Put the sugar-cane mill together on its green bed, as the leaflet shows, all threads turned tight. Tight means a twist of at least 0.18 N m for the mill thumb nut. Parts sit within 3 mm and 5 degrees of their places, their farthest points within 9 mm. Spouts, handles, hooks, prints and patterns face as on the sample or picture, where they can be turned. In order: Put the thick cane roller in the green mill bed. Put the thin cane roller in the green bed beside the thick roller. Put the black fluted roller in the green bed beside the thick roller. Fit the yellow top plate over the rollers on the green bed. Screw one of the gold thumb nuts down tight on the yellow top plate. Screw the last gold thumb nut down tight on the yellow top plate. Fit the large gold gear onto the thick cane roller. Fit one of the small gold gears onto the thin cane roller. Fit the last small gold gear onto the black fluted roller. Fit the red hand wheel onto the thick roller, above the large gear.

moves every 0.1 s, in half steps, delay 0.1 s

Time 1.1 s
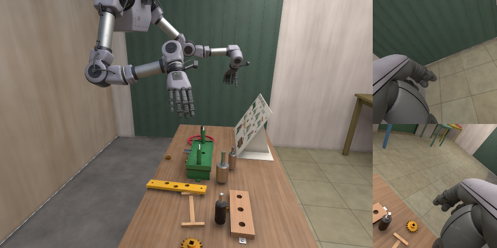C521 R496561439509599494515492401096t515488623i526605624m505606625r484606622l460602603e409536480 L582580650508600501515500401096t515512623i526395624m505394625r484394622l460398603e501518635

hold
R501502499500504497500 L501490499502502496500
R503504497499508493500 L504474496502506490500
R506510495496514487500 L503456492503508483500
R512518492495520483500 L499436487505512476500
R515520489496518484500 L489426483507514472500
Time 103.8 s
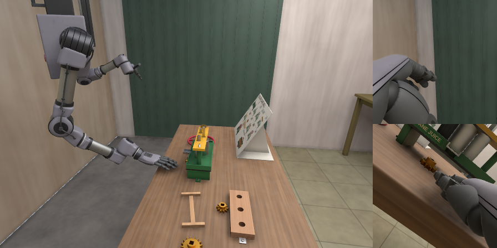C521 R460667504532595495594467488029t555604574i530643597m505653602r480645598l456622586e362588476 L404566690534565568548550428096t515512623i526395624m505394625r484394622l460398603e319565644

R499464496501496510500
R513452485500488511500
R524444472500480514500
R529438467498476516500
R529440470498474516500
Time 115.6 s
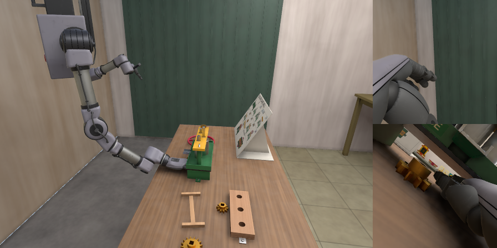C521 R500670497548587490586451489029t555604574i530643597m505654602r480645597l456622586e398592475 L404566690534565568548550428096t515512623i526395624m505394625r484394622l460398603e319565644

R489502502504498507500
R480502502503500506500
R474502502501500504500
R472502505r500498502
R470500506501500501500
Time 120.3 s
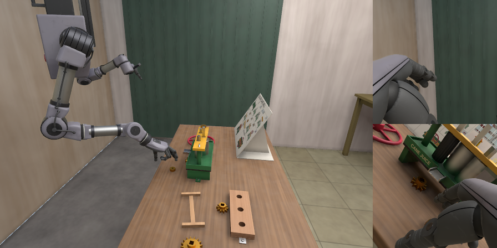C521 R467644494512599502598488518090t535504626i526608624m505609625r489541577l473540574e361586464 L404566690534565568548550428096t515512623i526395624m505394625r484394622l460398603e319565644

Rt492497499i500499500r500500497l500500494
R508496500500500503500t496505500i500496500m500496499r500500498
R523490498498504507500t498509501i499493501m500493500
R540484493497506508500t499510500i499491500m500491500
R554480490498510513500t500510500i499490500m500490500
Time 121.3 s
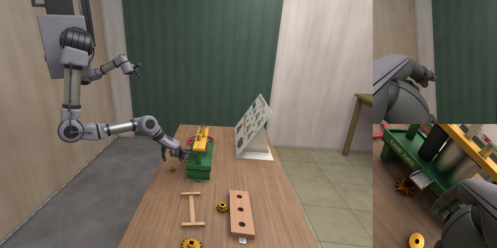C521 R479641493500600500599500510056t515512625i524583625m505585625r489540566l473538560e377590464 L404566690534565568548550428096t515512623i526395624m505394625r484394622l460398603e319565644

Rt500502500i500495500m500495500
Rt500502500i500496500m500495500
Rt501509498i500494499m500496499r500500499l500500499
R500504500t500501500i500498500m500498500r500501500l500499500
R500522500t500506499i500496499m500496499l500500499
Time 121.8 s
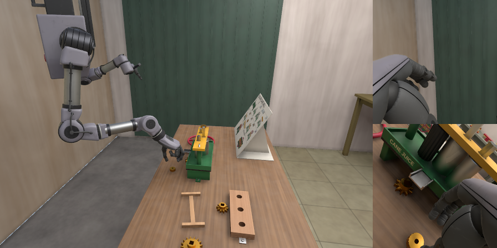C521 R479641492500600500599500510037t515521624i523573625m505574625r489540566l473538559e378590464 L404566690534565568548550428096t515512623i526395624m505394625r484394622l460398603e319565644

R500538500t499497500i500501500m500500501r500500501l500500501
R500546500t500497500m500501500
R500544500501500499500t500499501i500500501m500499501
R500540500t500503501i500497501m500495500
R499532499t500505500i500496500
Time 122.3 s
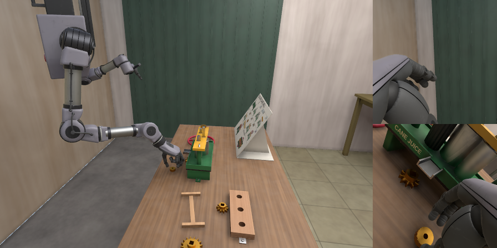C521 R479650492500600500599500510036t515521624i523573625m505573625r489540566l473537560e378590465 L404566690534565568548550428096t515512623i526395624m505394625r484394622l460398603e319565644

R500516500t500506500i499494500m500494500
R500506500t500505500i499494500m500495500
R500500500t500499500i499494500m500495500
Rt500501499i500498499m500499499
Rt501508498i500497499m500497499r500500499l500500499
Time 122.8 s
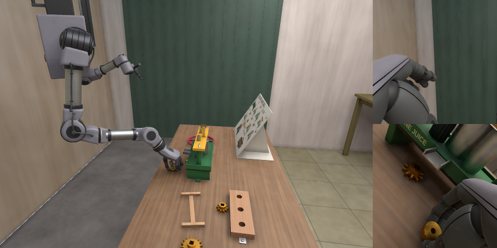C521 R479655492500600500599500510024t515527625i522566626m505565626r489540566l473538560e378590466 L404566690534565568548550428096t515512623i526395624m505394625r484394622l460398603e319565644

Rt501515496i500495498m500496498r500500497l500500497
Rt501516496i499493498m500494498
Rr500500497l500500497
Ri499492498m500493497r500500497
Rr500500497l500500498
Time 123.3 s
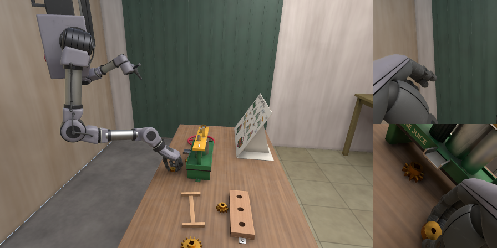C521 R479655492500600500599500510021t515528624i522565625m505564625r489540563l473538557e378590466 L404566690534565568548550428096t515512623i526395624m505394625r484394622l460398603e319565644

R500496500r500500497l500500498
R500480500
R500460500m500494498r500501497l500501498
R501440499
R504424499
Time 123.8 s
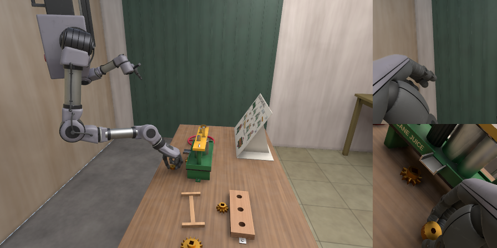C521 R479650492500600500599500510021t515528624i522565625m505564625r488541559l473538554e378590465 L404566690534565568548550428096t515512623i526395624m505394625r484394622l460398603e319565644

R510410496r500501498l500501498
R517402492
R524406488
R533410483
R545416477
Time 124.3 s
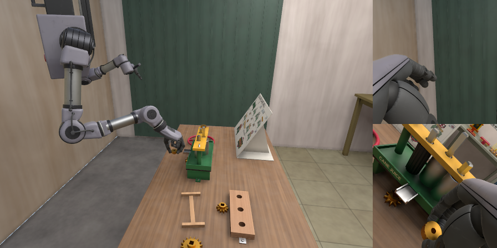C521 R482626491501600500599499510021t515528624i522565625m505564625r488542556l472539551e382588458 L404566690534565568548550428096t515512623i526395624m505394625r484394622l460398603e319565644

R559426472
R570438470
R579450467
R580466469
R575482471
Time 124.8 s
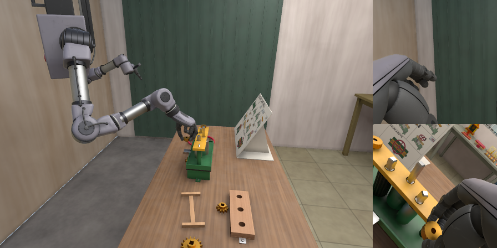C521 R498608483500600500599500510021t515528624i522565625m505564625r488542556l472539551e405580441 L404566690534565568548550428096t515512623i526395624m505394625r484394622l460398603e319565644

R552502482
R529514490
R510514496
hold
R500500500
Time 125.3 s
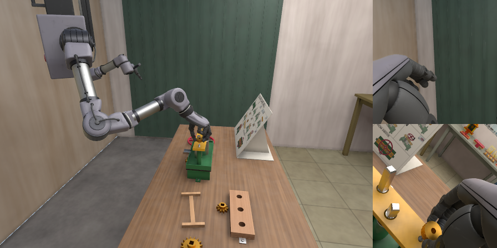C521 R511608478500600500599500510021t515528624i522565625m505564625r488542556l472539551e414577440 L404566690534565568548550428096t515512623i526395624m505394625r484394622l460398603e319565644

hold
hold
R500502500
R499506501
R499510501
R500512500
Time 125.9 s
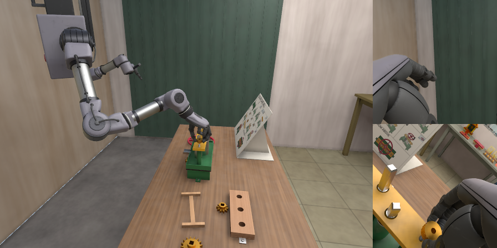C521 R511609479500600500599500510021t515528624i522565625m505564625r488542556l472539551e414577441 L404566690534565568548550428096t515512623i526395624m505394625r484394622l460398603e319565644

R499512499
R500510500t502513497r500501500l500501500
R500510500
R501510501
R500510500
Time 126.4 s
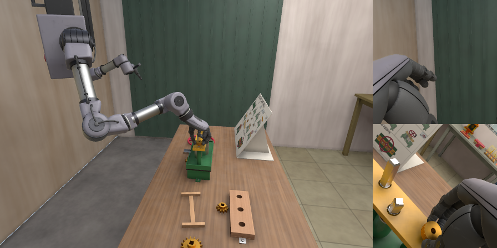C521 R510612478500600500599500510021t515528624i522565625m505564625r488543556l472540551e413578442 L404566690534565568548550428096t515512623i526395624m505394625r484394622l460398603e319565644

R500510500
R500500500
hold
hold
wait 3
R499500501501516499500
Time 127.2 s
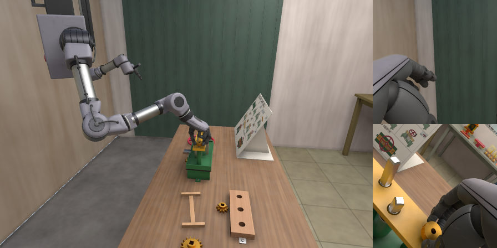C521 R511612478500600500599500510021t515528624i522565625m505564625r488543556l472540551e412579443 L404566690534565568548550428096t515512623i526395624m505394625r484394622l460398603e319565644

R499500501501532499500
R500500503500536500500
R501500501499538501500t502511497i500494498m500495498
R500500500500536500500t501504499i500498499m500498499
R499500501500534500500t500499500i500501500m500501500
